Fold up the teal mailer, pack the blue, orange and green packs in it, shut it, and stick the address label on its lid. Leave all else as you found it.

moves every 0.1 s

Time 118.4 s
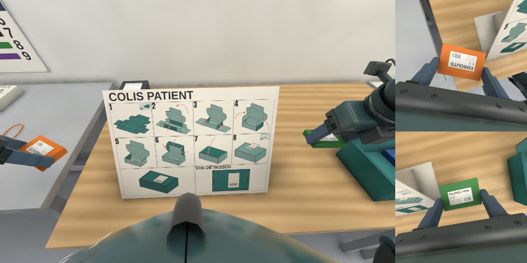C547 R576575315498595532600500505074e634537250 L415573301518591538591500458084e366541217 E497547

B497481500
B496479500
L500500500 B495476500
B495475501
B495473501
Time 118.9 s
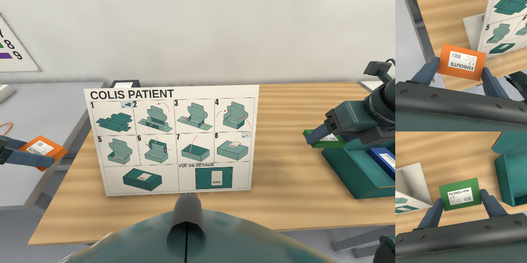C547 R576575315498595532600500505074e633537251 L415573301518591538591500458084e366541218 E497547

B495472501
B494470501
B494469501
B494468501
B493466501
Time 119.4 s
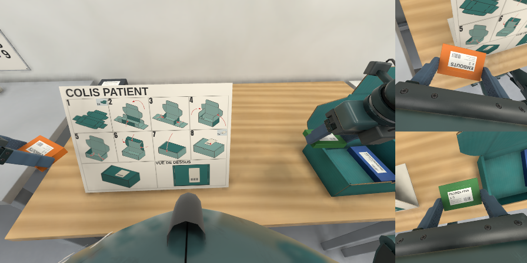C547 R576575315498595532600500505074e633537251 L415573301518591538591500458084e366541218 E497547

B493465501
B493464501
B493464500
B493463501
B492461501
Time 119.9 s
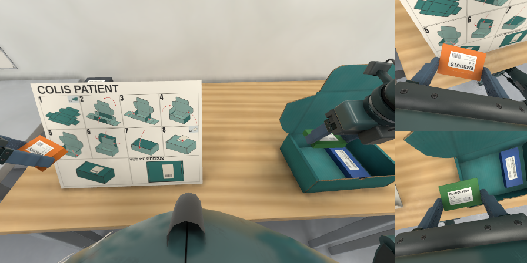C547 R576575315498595532600500505074e633537251 L415573301518591538591500458084e365541218 E497547

B492460501
B492460501
B492460501
B492460501
B492459501
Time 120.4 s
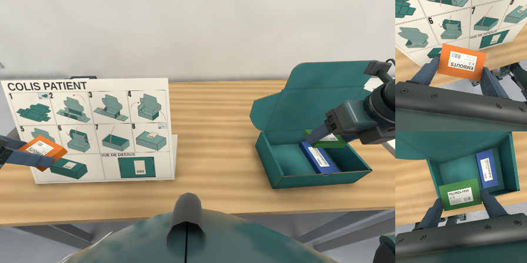C547 R576575315498595532600500505074e632537251 L415573301518591538591500458084e365541218 E497547

B492459501
B492459501
B493459501
B493459501
B492460501
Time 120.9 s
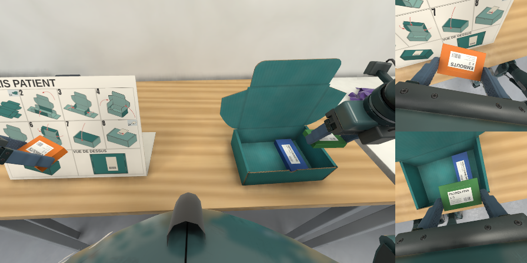C547 R576576315498595532600500505074e632537251 L415573301518591538591500458084e365541218 E497547

B492460501
B492461501
B492461501
B493463501
B493463501
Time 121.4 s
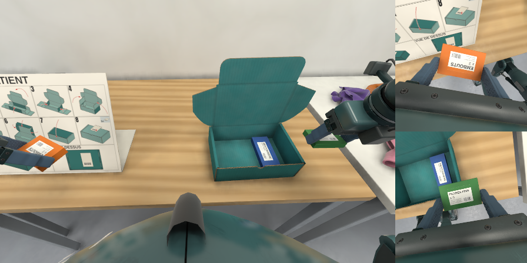C547 R576575315498595532600500505074e633537251 L415573301518591538591500458084e365541218 E497547

B493464501
B493465501
B493466501
B494468501
B494469501
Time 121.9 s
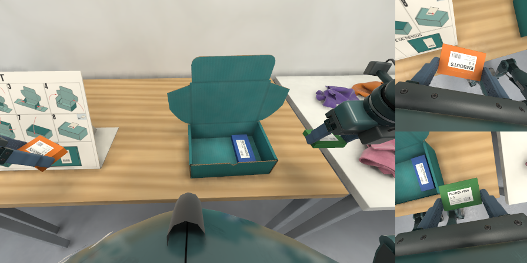C547 R576575315498595532600500505074e633537251 L415573301518591538591500458084e366541218 E497547

B494470501
B495472501
B495474500
B495476500
B495477501
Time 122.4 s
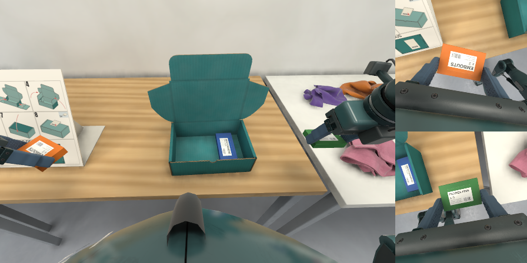C547 R576575315498595532600500505074e633537251 L415573301518591538591500458084e366541218 E497547

B496479501
B497480500
B497482500
B497485501
B497487501
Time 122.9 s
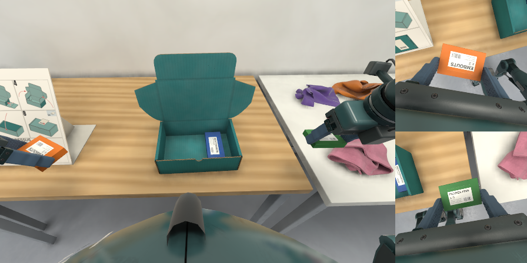C547 R576576315498595532600500505074e634537251 L415573301518591538591500458084e367541218 E497547

B498489500
B498491500
B498493500
B499495500
B500497500
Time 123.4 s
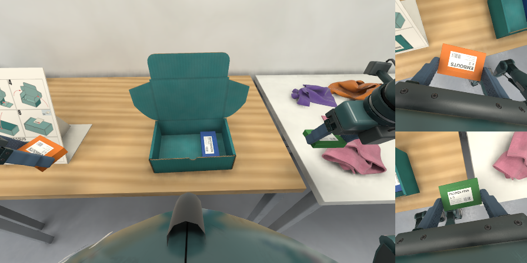C546 R576575315498595532600500505074e634537251 L415573301518591538591500458084e367541217 E497547

hold
hold
hold
R485508512499500500500 L519505512500496500500
R470517523497499500500 L539510524500492500500
R463521529496499499500 L548514530500491500500
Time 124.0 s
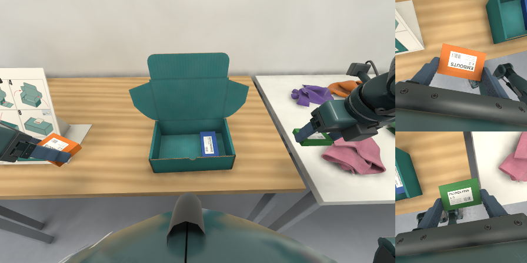C546 R570579320498595530600500506074e632535260 L423575306515591539593500463084e366539229 E497546

R463520528497500499500 L548513528500490500500
R465518526498500500500 L547512527500490500500
R470516523498499501500 L546512528500490499500e521493571
R481510514 L547512528500490499500e528493568
R493504505500500500500 L547511528501490500500
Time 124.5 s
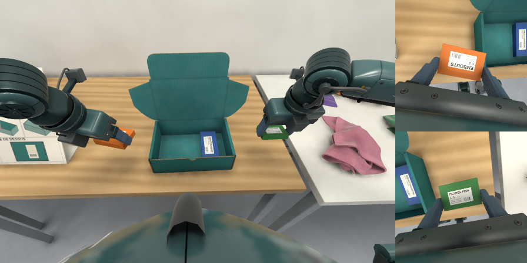C547 R553588331498597525600500507074e621534283 L448582321508591541598500481084e375534268 E497547

L547511528501490500500
L546512527500491500500
L545512528500491499500
L546512528500491499500
L545512526500491500500e551503534
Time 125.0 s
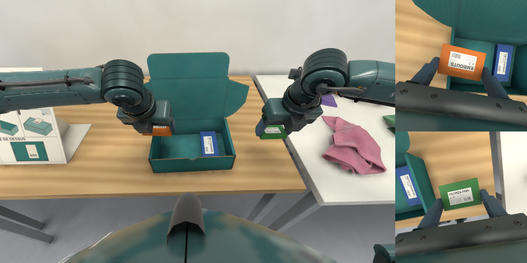C547 R553588332498597526600500506074e621534284 L473588337501591542600500499084e399536296 E497547

L540510524500492500500e546500526
L523505514501495500500e526500513
Re499497500 L508502505e508502505
hold
hold
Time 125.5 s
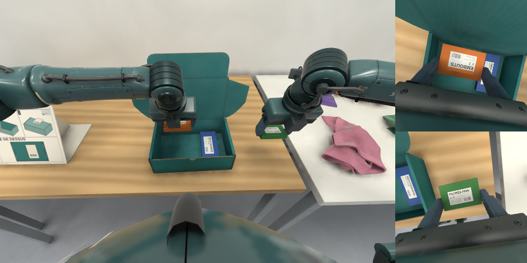C547 R553588332498597526600500506074e621533284 L484591343497590542600500507084e412537303 E497547

L499500500
hold
hold
L499499501
hold
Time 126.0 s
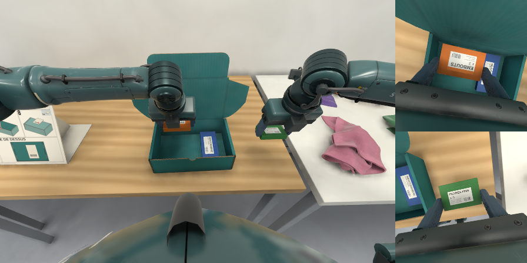C547 R553588332498597526600500507074e621533283 L483591343497590542600500506084e412537303 E497547

hold
hold
L500517505
L500534510
L499542508
L500539503
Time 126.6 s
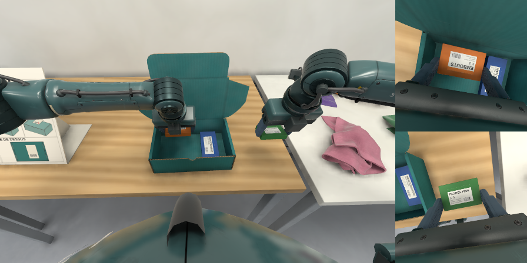C547 R553588332498597526600500506074e621533283 L483603346497591542600500507084e413544303 E497547

L500534499e503515500
L500528499
L500521500
L500515500500499499513
L500508500
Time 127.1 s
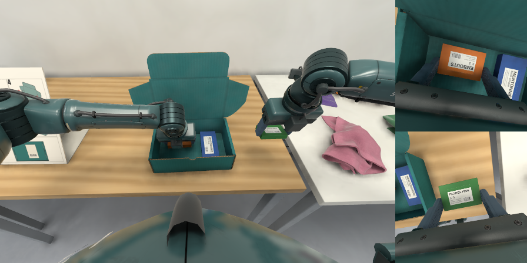C547 R553588332498597526600500506074e621533283 L483616346497590542600500507087e414550303 E497547

L500503500500500500500
hold
hold
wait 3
L501500500
hold
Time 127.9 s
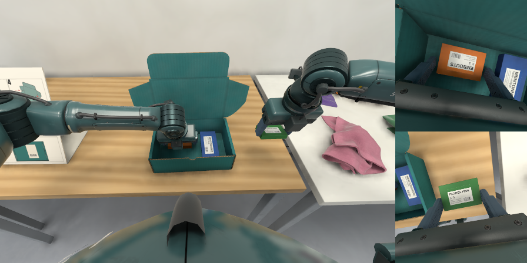C547 R553588332498597526600500506074e621533283 L483617346497590543600500507097e414551303 E497547

hold
hold
R477501500501500500500 L500479500
R455502500502500500500 L500457500
R445502499503500500500 L498449500e496470501
R446502499503500500500e459495538 L496451498499500500500
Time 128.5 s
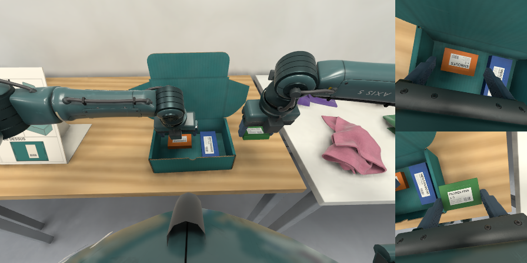C547 R537588331498596528600500506074e611532295 L483603346497590543600500507097e413543303 E497547

R447502499503500500500e456494535 L485458493497500500500
R446503499503499501500e453496531 L472468487496500500500
R445503500504499501500 L461482483495500500500
R446502500 L456493480495500500500
R446502499503500500500 L453498479495500500500
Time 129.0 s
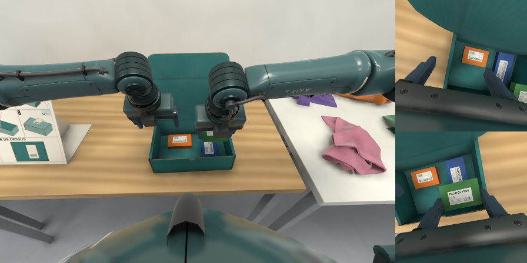C547 R508590330498594533600500507074e585531311 L468588339498593536600500507097e398535295 E497547

R446503499503500500500 L452499479495500500500
R449502499503500501500 L453499479495500500500
R455502500503500501500 L455499479495500500500
R472501500 L456499480496500500500
L461500483496500500500
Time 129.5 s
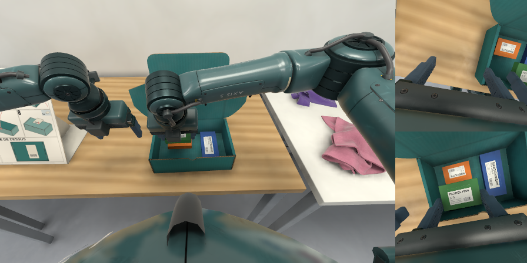C547 R484592329498593537600500506074e560532316 L443588327499596528600500507097e379537275 E497547

R500500500 L477500489
L492500497
L499500500
hold
R500504500
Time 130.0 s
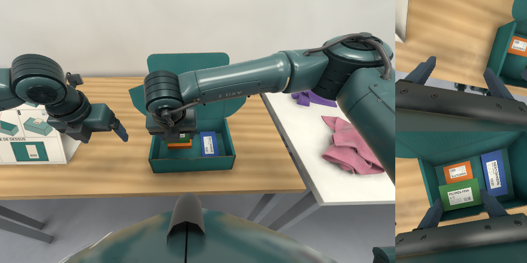C547 R484592329497593537600500507074e560532316 L436588324499597526600500507097e375537268 E497547

R500523500
R500544500
R500550500
R501545500
R501535500
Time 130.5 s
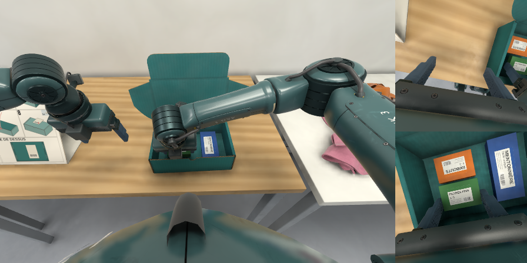C547 R484611329497593537600500507074e559542316 L437588324498597526600500507097e375537269 E497547

R500524500501499500512
R500512500
R500504500500500500500
hold
hold
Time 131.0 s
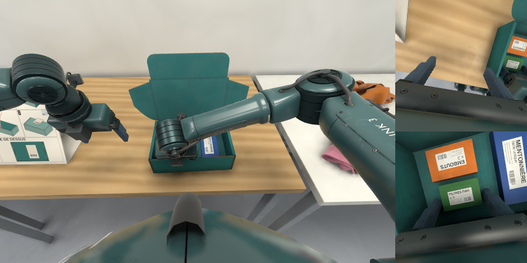C547 R484618329497593538600500507086e558546316 L437588324498597526600500507097e375537269 E497547

hold
R500478500 L509483507499502499500
R500457500 L519465513498504497500e511485518
R501447501 L524457515498505496500e515480521
R504449501500500500512 L523458515498505496500
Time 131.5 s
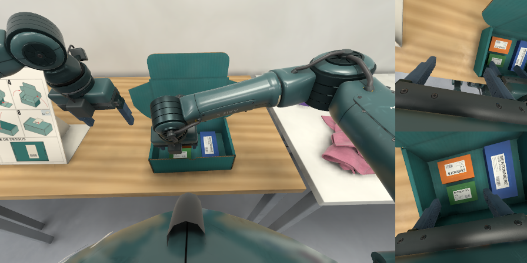C547 R484600330497593538600500507086e560538317 L444574330504597524600496501097e379532275 E497547

R509450504 L522459515498505496500
R515452506499500500500 L523459515498505496500
R522456509497498501500 L523458515498505496500
R527460510496496502500 L523459516498506496500
R530461511495495503500 L522460518498506496500
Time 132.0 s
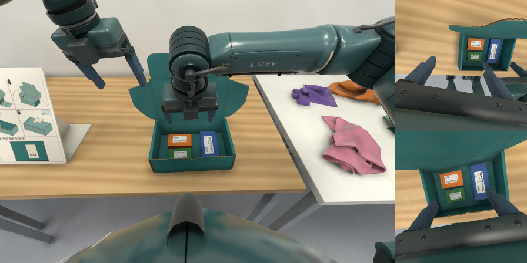C547 R495576334493594534599503511098e572526314 L456551338514597519599488491097e390523286 E497547

R530462512495495503500 L521463521499505497500e526481517
R530463512495495503500 L518471530499505497500e528483517
R530462512495495503500 L514481540498505496500
R529463512495495503500 L509493546498505496500
R530462513495495503500 L504500545499504496500
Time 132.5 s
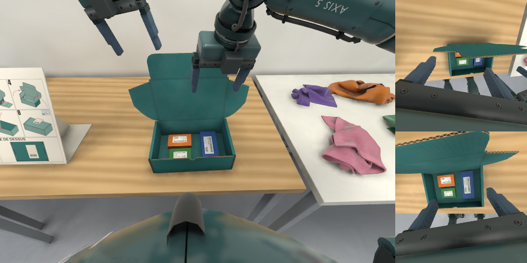C547 R511556341485596524597510521098e589521308 L464540357522597513596480482097e406517296 E497547

R529463514495495503500 L501503528500502498500
R528464517496495503500
R521471527496495503500
R513480538495495503500 L499500501
R503492545495494502500
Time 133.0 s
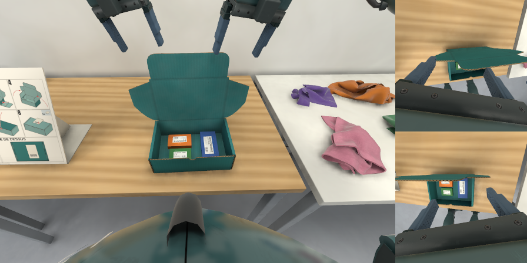C547 R522540356477596513594519529098e591518306 L464541362523596513596479482097e411517299 E497547

R497499545496495502500
R496502529498497501500
hold
hold
R500501500
